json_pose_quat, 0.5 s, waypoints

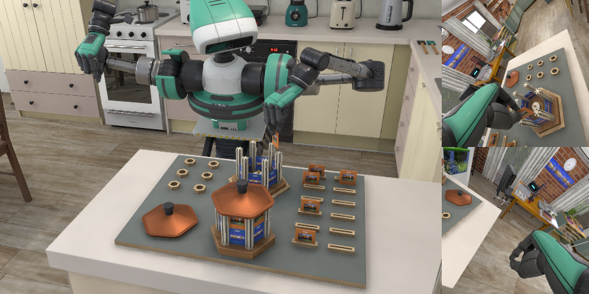R 399 -326 287, 0 0 -100, 99 -12 0, 0, tips 13 41 123, 19 51 125, 6 44 68, -10 41 60, -21 40 55. L 455 252 186, 16 3 -99, -56 82 -6, 0, tips 15 -41 124, 16 -55 126, 6 -44 66, -10 -41 59, -22 -41 53. Base. Camera 1543 412 718, -85 -25 -47, -27 96 -3
{"right": {"position": [0.399, -0.326, 0.287], "rotation": [0.000, 0.748, 0.663, -0.001], "gripper": 0.000, "thumb": [0.013, 0.041, 0.123], "index": [0.019, 0.051, 0.125], "middle": [0.006, 0.044, 0.068], "ring": [-0.010, 0.041, 0.060], "little": [-0.021, 0.040, 0.055]}, "left": {"position": [0.455, 0.252, 0.186], "rotation": [0.079, -0.298, 0.951, -0.009], "gripper": 0.000, "thumb": [0.015, -0.041, 0.124], "index": [0.016, -0.055, 0.126], "middle": [0.006, -0.044, 0.066], "ring": [-0.010, -0.041, 0.059], "little": [-0.022, -0.041, 0.053]}, "base": [0.000, 0.000, 0.000]}

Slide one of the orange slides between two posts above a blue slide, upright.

{"right": {"position": [0.399, -0.325, 0.287], "thumb": [0.014, 0.043, 0.123], "index": [0.019, 0.048, 0.124]}, "left": {"position": [0.454, 0.252, 0.177], "rotation": [0.066, -0.298, 0.952, -0.010], "thumb": [0.015, -0.046, 0.123], "index": [0.017, -0.048, 0.123], "little": [-0.021, -0.041, 0.052]}}
